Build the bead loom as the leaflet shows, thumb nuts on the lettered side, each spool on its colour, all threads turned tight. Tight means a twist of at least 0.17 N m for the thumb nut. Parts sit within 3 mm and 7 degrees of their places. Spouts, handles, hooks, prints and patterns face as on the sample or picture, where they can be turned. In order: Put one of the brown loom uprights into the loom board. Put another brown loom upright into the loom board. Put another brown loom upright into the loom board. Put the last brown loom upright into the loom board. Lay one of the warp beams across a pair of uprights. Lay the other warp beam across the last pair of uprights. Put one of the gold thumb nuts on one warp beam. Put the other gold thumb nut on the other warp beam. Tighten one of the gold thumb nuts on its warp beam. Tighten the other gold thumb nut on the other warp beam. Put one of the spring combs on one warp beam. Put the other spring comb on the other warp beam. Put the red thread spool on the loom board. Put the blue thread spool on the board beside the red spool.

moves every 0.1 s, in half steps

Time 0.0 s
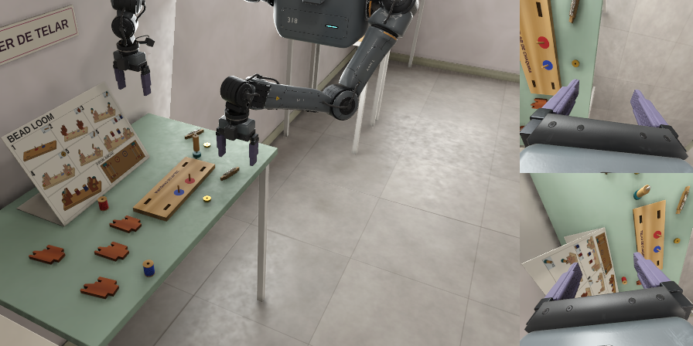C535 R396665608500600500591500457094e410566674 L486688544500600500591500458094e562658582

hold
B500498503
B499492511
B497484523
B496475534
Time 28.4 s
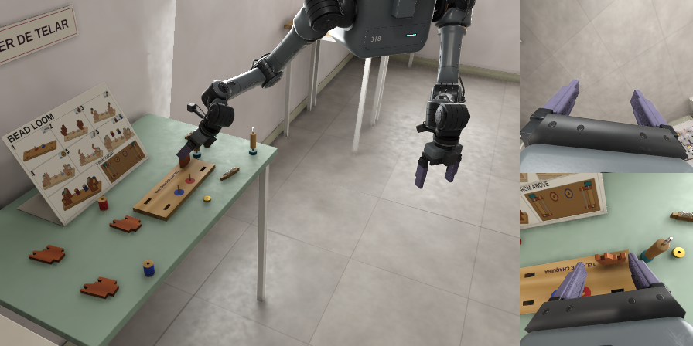C535 R437714594442578522536501593076e505667658 L631699535500600500594500535094e657669617

R532490426490502473500e592592382
R539504412488502468500e578566366
R540504408487500466500e563542350
R541500400485500463500e549520348
R544500397483500462500e536500354
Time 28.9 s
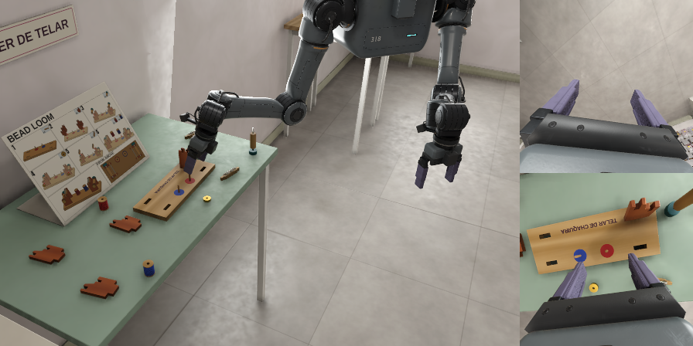C535 R449714569472595511537501593076e526683619 L631699535500600500594500535094e657669616

R544500397483500462500e525484367
R544498399486500461500
R544498397486500461500
R544498397483502462500
R544496397483502462500
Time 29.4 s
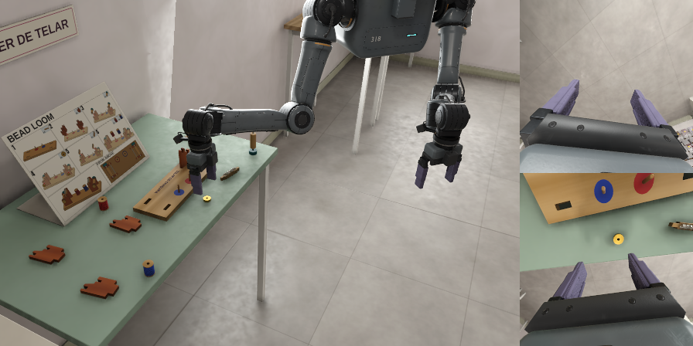C535 R461714541509600496538501593076e530676587 L631699535500600500594500535094e657669616

R544494399484500461500
R544494399483500462500
R544494399483500462500
R543494401483502462500
R540492404485502463500
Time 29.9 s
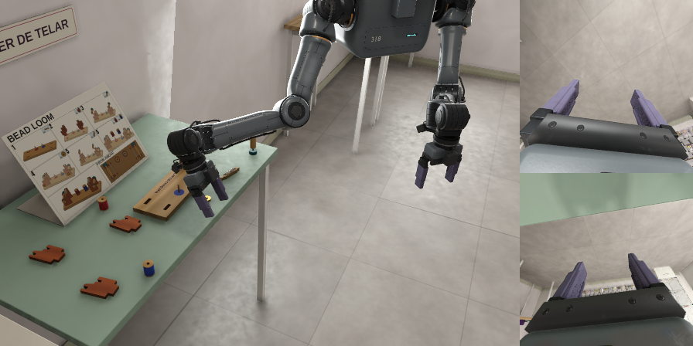C535 R474712513544588481539500592076e525663570 L631699535500600500594500535094e657669617

R535492419487500470500
R525494439491500478500
R517498464494502487500
R505498485496502494500
hold
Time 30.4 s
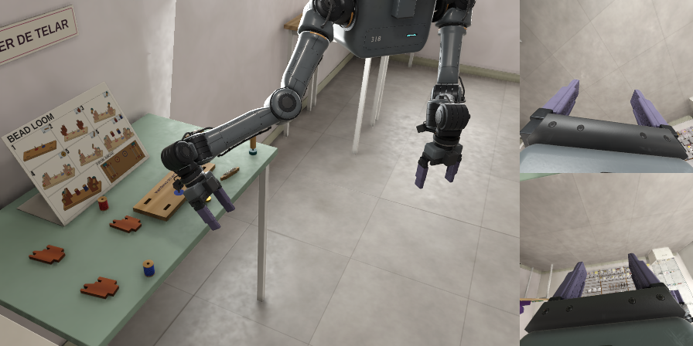C535 R479711501557579476539500592076e518655566 L631699535500600500594500535094e657669617

hold
hold
hold
B498498500
B494491500
B488482500
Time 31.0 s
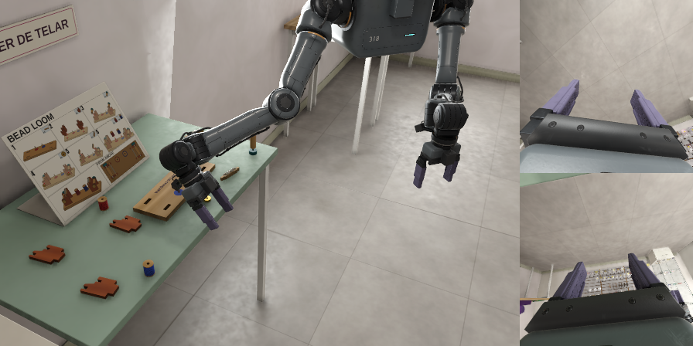C535 R476711502557579476539500592076e516655566 L628699536500600500594500535094e655669617

B481472500
B476464500
B471457501
B468452501
B465449500
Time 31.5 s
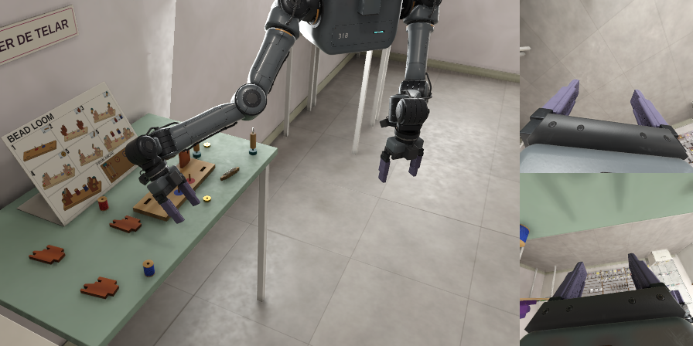C535 R450711508557579476539500592076e492655572 L602699542500600500593500535094e631669623

B464447500
B464448500
B465449501
B468453501
B472458500
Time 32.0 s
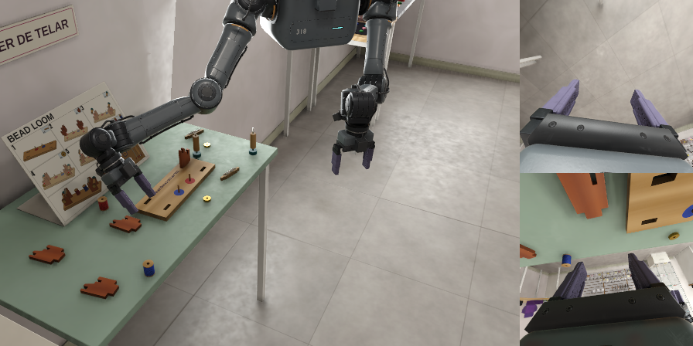C535 R417711516557579476539500592076e459655580 L569699551500600500593500536094e597669631

B476465500
R504502499 B481472500
B487481500
B494491500
hold
